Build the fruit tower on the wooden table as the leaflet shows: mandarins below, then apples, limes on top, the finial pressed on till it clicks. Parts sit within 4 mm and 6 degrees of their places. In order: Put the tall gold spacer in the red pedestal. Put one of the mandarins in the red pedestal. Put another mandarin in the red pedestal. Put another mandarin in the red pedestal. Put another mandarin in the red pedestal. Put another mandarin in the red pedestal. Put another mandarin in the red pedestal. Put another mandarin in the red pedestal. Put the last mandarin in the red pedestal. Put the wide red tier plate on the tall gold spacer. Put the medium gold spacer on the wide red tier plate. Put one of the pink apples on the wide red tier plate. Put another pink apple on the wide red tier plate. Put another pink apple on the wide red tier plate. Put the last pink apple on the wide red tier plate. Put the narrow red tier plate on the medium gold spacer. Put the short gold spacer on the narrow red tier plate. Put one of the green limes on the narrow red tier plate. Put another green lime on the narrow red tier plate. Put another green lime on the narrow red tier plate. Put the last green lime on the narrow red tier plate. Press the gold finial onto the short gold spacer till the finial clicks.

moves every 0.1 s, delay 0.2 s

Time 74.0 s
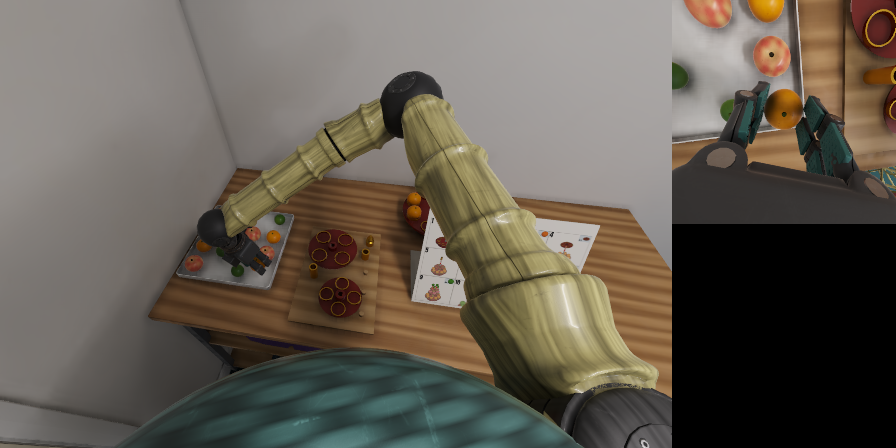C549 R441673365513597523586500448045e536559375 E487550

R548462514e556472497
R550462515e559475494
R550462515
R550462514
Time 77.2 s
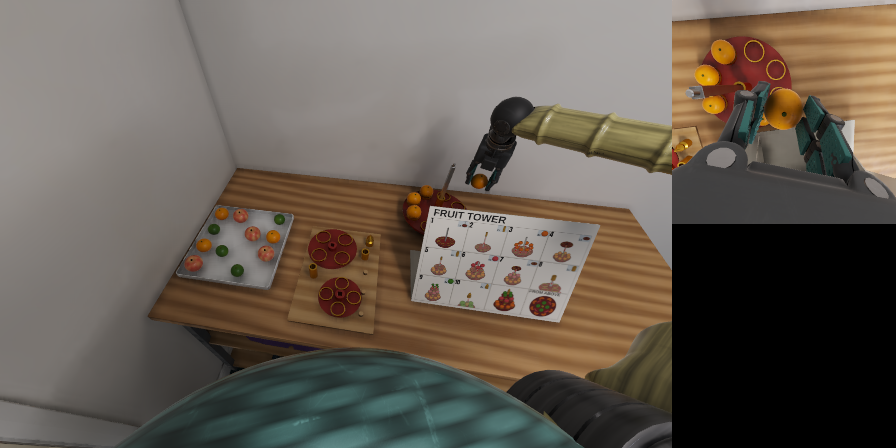C550 R606644414514597522586499448045e666560306 E487550

R499554499e493509514
R498546499e494508512
R498533500
R498521499
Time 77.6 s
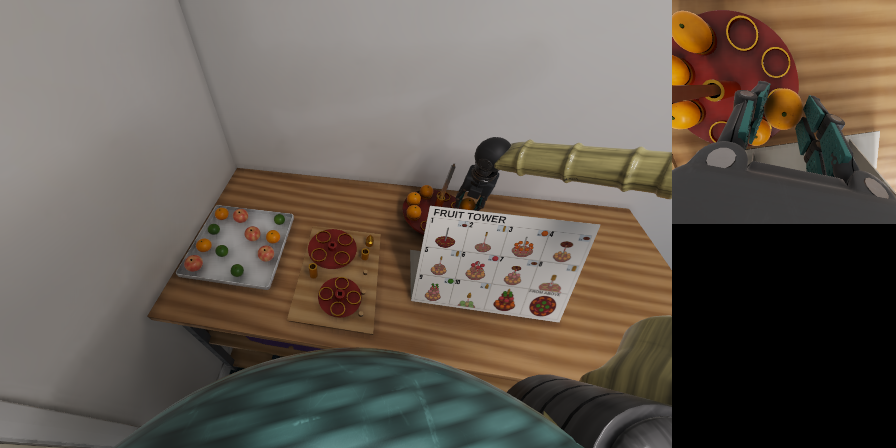C550 R606668413513597522586500448045e663563311 E487550

R499510499
R499504499
hold
hold
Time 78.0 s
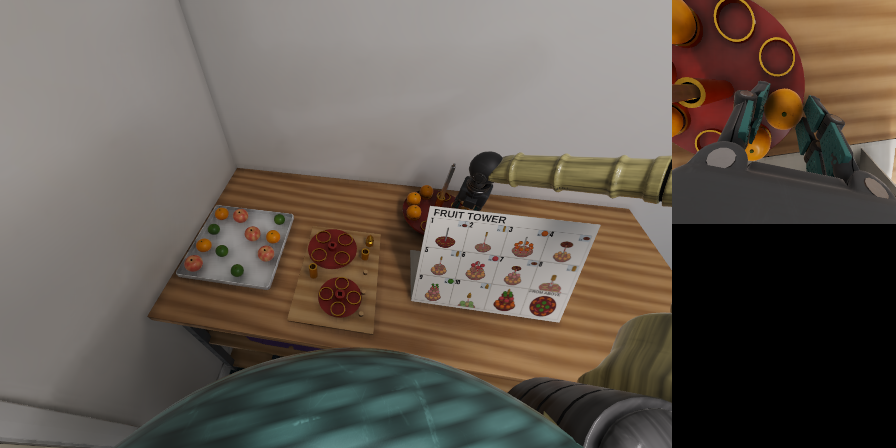C549 R606674413513597522586500448045e662564314 E487550

hold
R500501500
R500504500
R499508499
R499509499
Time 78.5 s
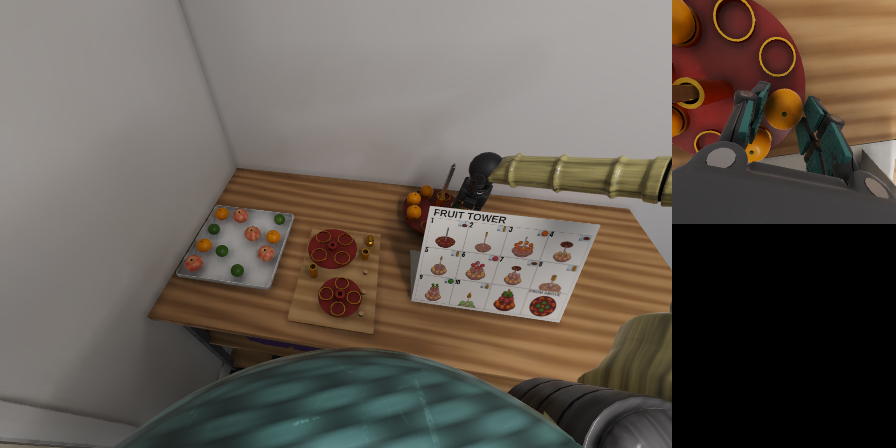C549 R606675414513597522586500448045e661564314 E487550

R499507499
R499504499500500500510
R499501499500500500509
hold
